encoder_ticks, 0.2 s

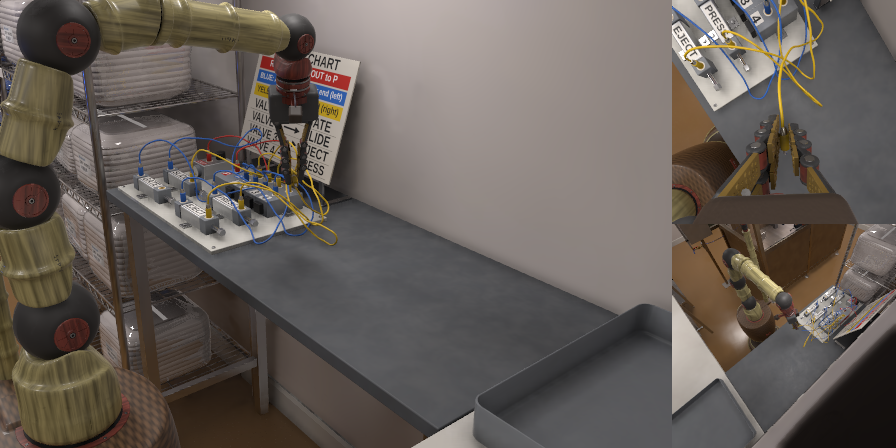R joints -5 -6 19 88 11 72 -60, 542 98 190, 11 19 -98, 89 -46 1, 12. Torso joints 37. Camera -170 -1027 635, 54 75 -39, 81 -59 0
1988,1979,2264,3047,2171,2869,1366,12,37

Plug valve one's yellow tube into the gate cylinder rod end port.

1926,1945,2267,3072,2204,2821,1475,7,37
